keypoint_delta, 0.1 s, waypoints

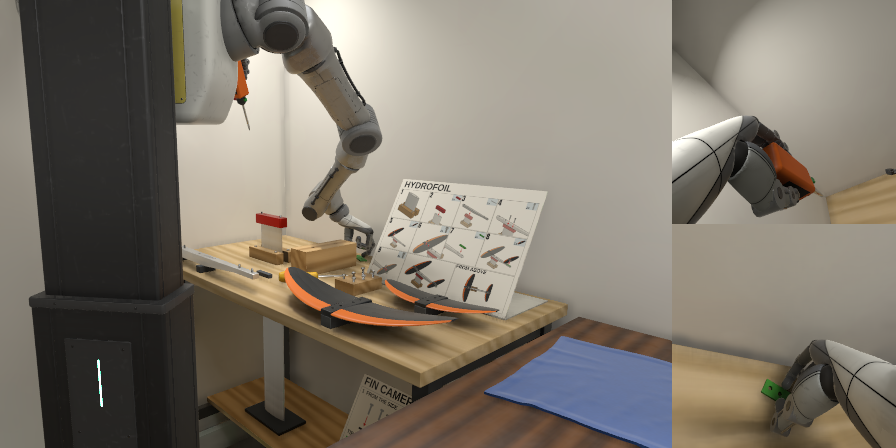R 74 386 1611, 2 100 0, 98 -2 21, 6, tips 17 35 122, 19 67 124, 7 47 70, -11 45 63. L -295 -162 1600, 15 92 37, -54 39 -75, 36, tips 14 -22 134, 26 -74 135, 7 -75 135, -11 -69 131. Base. Camera 391, 0 17 99, 100 0 0

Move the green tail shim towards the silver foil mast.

R500471500506501502494501499t500504498i500496498m500501499r500500500 L500499500508494510492506489t500462487i498518494m500515493r499502499 B500500501
